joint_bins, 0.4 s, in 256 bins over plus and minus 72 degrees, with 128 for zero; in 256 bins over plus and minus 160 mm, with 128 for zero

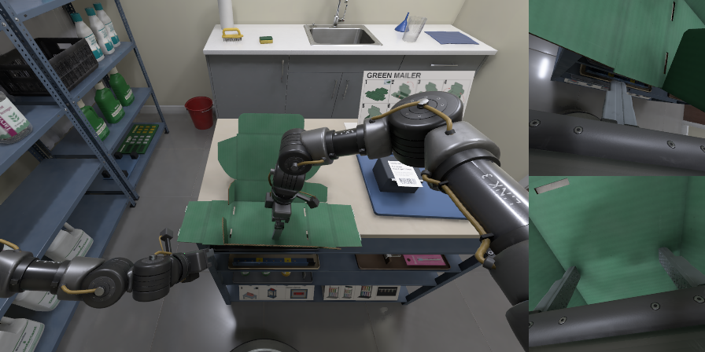R joints 88 6 -116 87 -57 0 83, 508 -36 896, 1 12 -99, -100 4 0, 110. L joints 50 49 -109 126 12 -55 -76, 411 164 862, 58 -36 -74, -3 -91 42, 0. Torso joints 827. Base. Head 0 48. Camera 126 1 1521, 67 0 -74, 0 -100 0

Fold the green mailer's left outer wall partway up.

128 128 128 128 128 128 128 255 127 126 129 123 130 130 127 0 128 128 128 128 128 128
